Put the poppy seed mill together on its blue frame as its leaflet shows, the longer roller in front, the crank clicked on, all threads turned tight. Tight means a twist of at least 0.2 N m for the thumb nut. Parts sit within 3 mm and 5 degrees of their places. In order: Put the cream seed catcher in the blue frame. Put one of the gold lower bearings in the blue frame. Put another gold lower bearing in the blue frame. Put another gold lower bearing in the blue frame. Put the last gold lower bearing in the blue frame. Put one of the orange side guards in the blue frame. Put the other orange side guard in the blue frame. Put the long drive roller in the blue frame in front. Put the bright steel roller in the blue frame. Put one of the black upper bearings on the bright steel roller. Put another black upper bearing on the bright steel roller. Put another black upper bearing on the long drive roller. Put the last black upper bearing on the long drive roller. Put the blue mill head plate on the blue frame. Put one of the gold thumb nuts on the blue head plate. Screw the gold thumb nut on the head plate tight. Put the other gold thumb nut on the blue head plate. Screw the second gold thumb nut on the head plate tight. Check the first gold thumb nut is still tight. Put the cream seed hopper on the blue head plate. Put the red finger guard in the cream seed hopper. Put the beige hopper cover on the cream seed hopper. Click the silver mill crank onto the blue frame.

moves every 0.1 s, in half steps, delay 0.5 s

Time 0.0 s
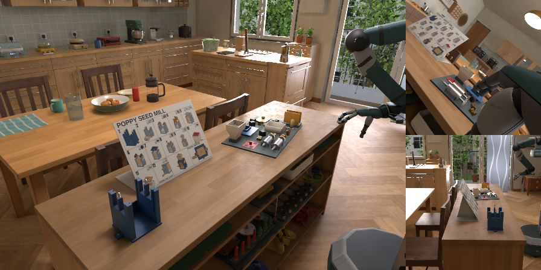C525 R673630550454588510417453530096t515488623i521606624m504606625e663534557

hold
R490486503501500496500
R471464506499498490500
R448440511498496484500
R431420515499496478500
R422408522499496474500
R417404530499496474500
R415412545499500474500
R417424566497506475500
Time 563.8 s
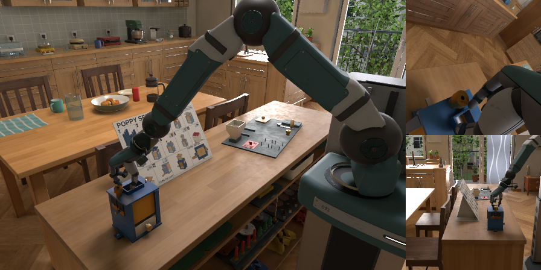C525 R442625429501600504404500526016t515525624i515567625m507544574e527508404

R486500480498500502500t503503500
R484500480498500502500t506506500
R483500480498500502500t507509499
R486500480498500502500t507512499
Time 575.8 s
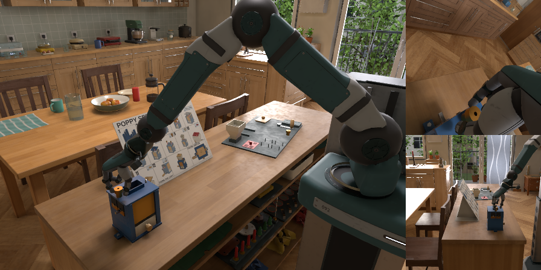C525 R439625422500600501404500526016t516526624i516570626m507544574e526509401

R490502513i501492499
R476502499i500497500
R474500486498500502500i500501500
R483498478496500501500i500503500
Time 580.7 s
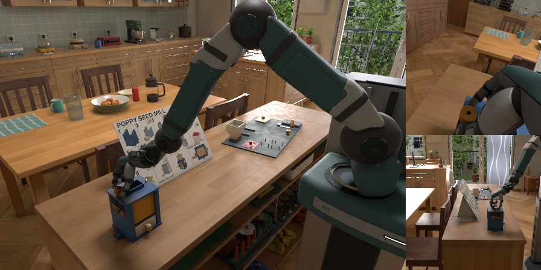C525 R438627425466590472434498575018t515523625i515570625m506543573e526510404

hold
R500500500500500500500
Rt501506500i500496500
hold
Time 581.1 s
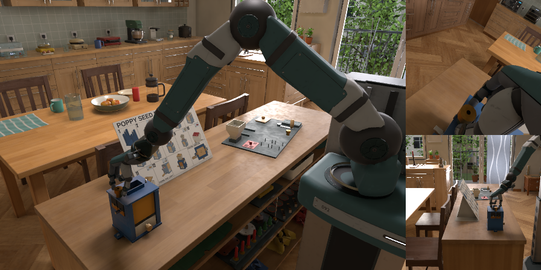C525 R438627426484597480420499560018t515523625i515570625m506543574e526510404

Rt500506500i500496500
R500498500t500500499i500495500
hold
Ri500495500
Rt500502500i500499500
Rt501514497i501489496m500500499
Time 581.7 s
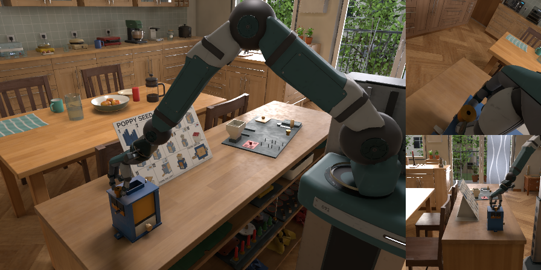C525 R438627426485597480419500559014t515527625i515567625m506543574e526510404

Rt503525492i504479491m500500497
Rt503531488i505472487
Rm500500497
R500500500495508505500m500500497
R502500500489518511500m500500497
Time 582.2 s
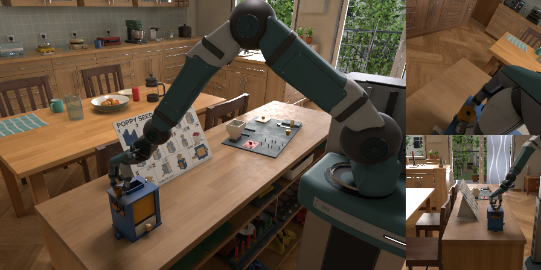C525 R438627426485597480419500559012t515526624i515563626m506543574e526510404

R504500503482528518500t504529488m500500497
R506502503477534523500
R506504503474536529500t506529489i503472487m500500497
R506504503474536533500
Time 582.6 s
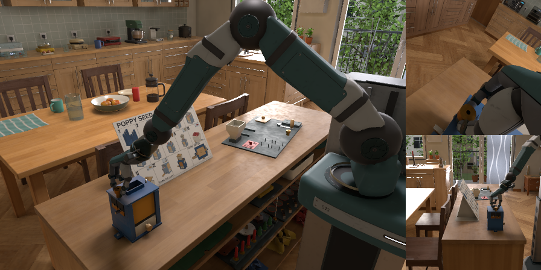C525 R438627426485597480420500560009t515529624i517561625m506543571e526510404

R508506503473534537500t510528490m500500497
R508508503474530541500
R507508505478524542500t513527490m500501498
R507508505481520540500
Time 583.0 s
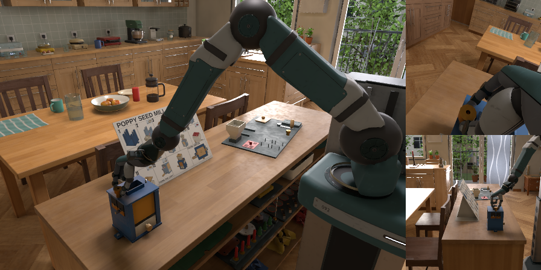C525 R438627426465589471435499576008t511530623i518562625m506543567e526510404

R505508505486514532500t515527490m500501499
R503506506491510523500
R503504506494506513500
hold
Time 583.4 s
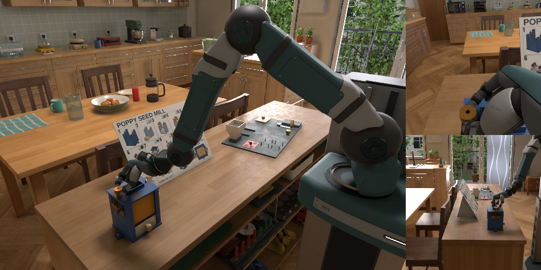C525 R439627425435569467455500589007t508531623i517563626m506543564e524513405

hold
Rt511520494i502476491
Rt504507499i500492498
Rt500499500i500501500
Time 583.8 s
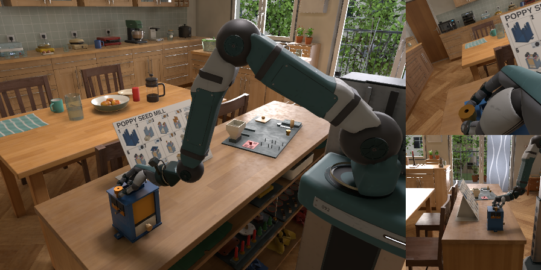C525 R439627425420551467463501593008t510531623i517564626m506545563e520519407

Rt500497500i501503500
Rt501495500i501504500
Rt504494501i500505499m500499505
Rt506494501i499503499m500498507
Rt505497501m500498507
R500500502502500498500t502500501i498499500m500500506
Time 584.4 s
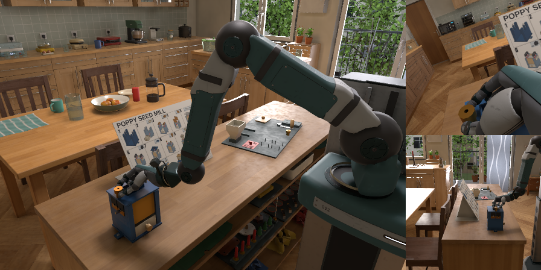C525 R439627425419549468463501593010t509530623i516566626m506545563e519520407

R498498502511494489500i499499500m500501504
R496496499521488481500m500500502
R496494499530482474500m500501502
R494492499535476466500
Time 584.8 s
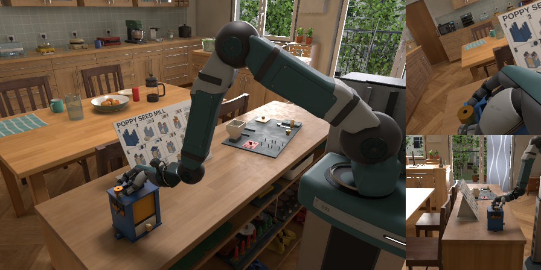C525 R439628426419549468463501593018t513524624i517570626m506543567e519520407

R492492497537472463500
R493492495537468463500
R492494497535466464500
R492494497533464466500
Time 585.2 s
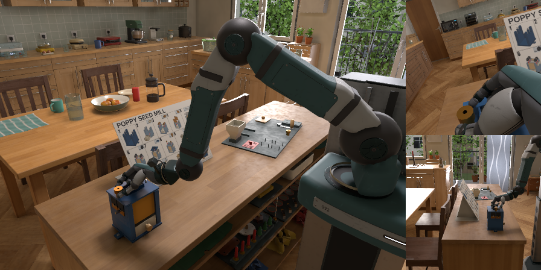C525 R439628426425558469459496591018t515523625i515570625m506543573e520518407

R493494495533462466500
R493494495531460466500
R492496497528460467500
R494498497526462471500
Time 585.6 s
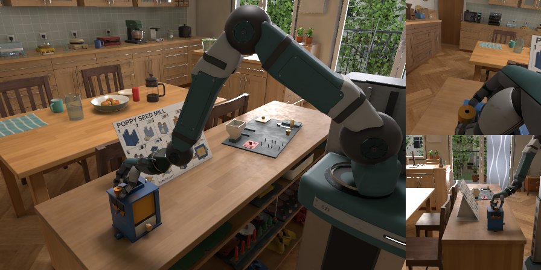C525 R438627426450583475439486578019t515523625i515570625m506544574e524512405

R496498497519468478500
R496498497512478483500
R498500498507488491500
hold
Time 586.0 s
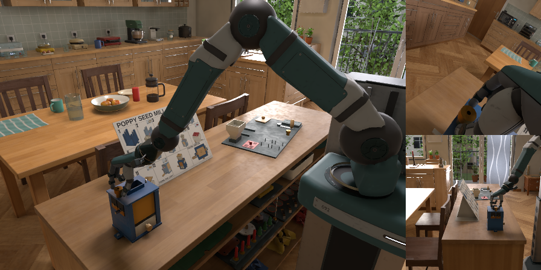C525 R438627426479597487416489553019t515523625i515570625m506544574e526510403

hold
R500498500t500506500i500495500
hold
Rt500506500i500495500
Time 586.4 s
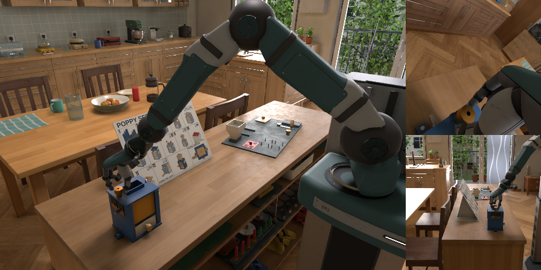C525 R438627426498600500405499531019t515523625i515570625m506544574e525510403

Rt500500499i500495500
Ri500495500
Rt500503499i500499499
Rt501513497i501492497m500500498
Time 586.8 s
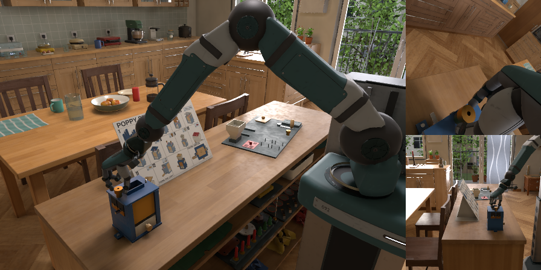C525 R438626426500600501404499529015t515526625i515568626m506544574e525511403

Rt502519496i502487496m500500497
R500500500500502500500i502487496m500500497
R500500500494508501500t502518495i502485495m500500497
R500500502489516505500t502521494i503482494m500500497
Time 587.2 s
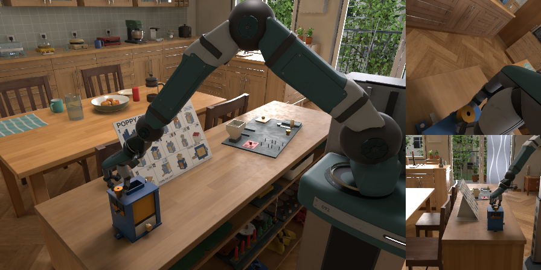C525 R438626426499600501404499529013t515526624i515563626m506544574e525510403

R500500502483526508500t504523492i504479492m500500497
R501500504478534511500t505526490i504477490m500500497
R501500504474538515500t507529489i505475489m500500497
R503500504474540517500t508531488i505473488m500500497
R503502504473540521500m500500497
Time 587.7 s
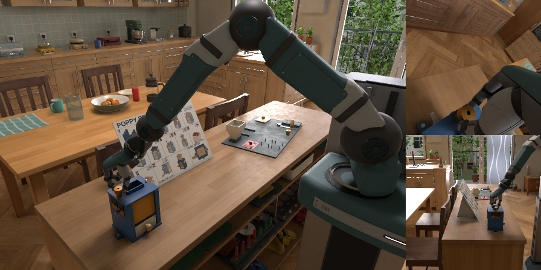C525 R438626426499600499405500531009t514529624i515562625m507544571e525510403

R503502504475538523500t511530488m500500497
R504502503477534523500
R502504500479528523500t515528488m500501498
R502504500484522518500
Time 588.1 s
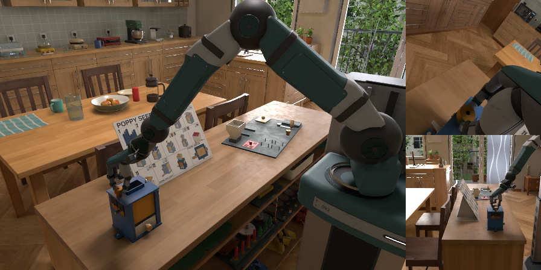C525 R438627426489598485415499553008t510530624i515561625m507544567e526510404

R500502502488514515500t518527490i503472487
R498502502495508509500
Rt519526490i503472486
hold
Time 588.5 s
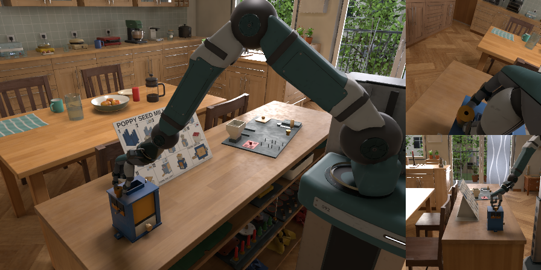C525 R438627426468591472433499574005t506533623i518561625m507544564e526510404

Rt521526490i504472487
Rt514520493i502479491
Rt506507499i501492498
Rt498499500i501502501
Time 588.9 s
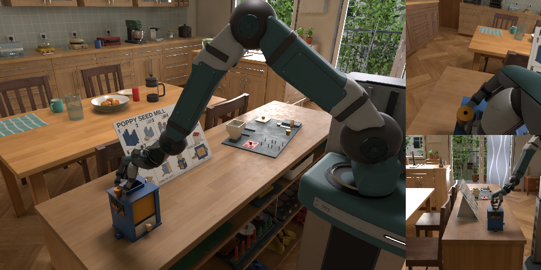C525 R439626426456584469442499582004t506534622i517562625m507545562e526510405

Rt498496500i501504501
Rt500495500i501505500
Rt507488501i501510499m500499505
Rt511488502i499508500m500499506
